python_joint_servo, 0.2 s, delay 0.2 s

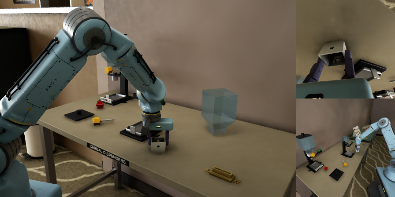R joints 69 37 32 108 -40 50 -49, 402 -349 757, 1 0 -100, -24 97 0, 51. Torso joints 342. Base. Camera -435 -568 1202, 92 25 -31, 27 -96 0
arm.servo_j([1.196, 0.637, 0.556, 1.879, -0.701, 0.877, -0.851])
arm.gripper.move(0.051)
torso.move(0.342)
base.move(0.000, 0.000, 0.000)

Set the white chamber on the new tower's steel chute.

arm.servo_j([1.200, 0.628, 0.561, 1.878, -0.697, 0.888, -0.860])
arm.gripper.move(0.041)
